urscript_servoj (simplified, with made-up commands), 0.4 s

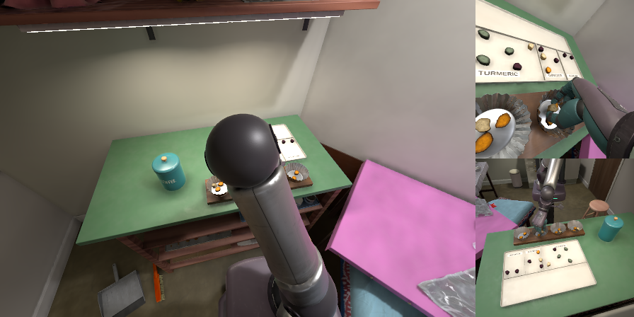R joints -46 32 -48 122 12 5 28, 503 -12 48, 0 0 -100, 86 -51 0, 8, tips 15 29 124, 16 61 125, 6 44 67, -10 41 60, -22 40 54. Torso joints 647. Base. Camera 21 151 691, 67 -3 -74, -5 -100 0
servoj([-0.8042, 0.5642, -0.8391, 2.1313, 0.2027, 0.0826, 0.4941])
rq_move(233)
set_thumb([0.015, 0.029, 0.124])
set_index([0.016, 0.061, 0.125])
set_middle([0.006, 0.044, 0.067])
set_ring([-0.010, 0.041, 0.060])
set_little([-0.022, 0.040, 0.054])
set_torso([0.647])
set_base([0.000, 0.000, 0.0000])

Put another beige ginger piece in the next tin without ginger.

servoj([-0.7635, 0.5958, -0.7894, 2.1351, 0.2141, 0.0392, 0.4977])
rq_move(243)
set_thumb([0.016, 0.031, 0.124])
set_index([0.016, 0.060, 0.125])
set_little([-0.021, 0.040, 0.055])
set_base([0.000, 0.000, 0.0001])
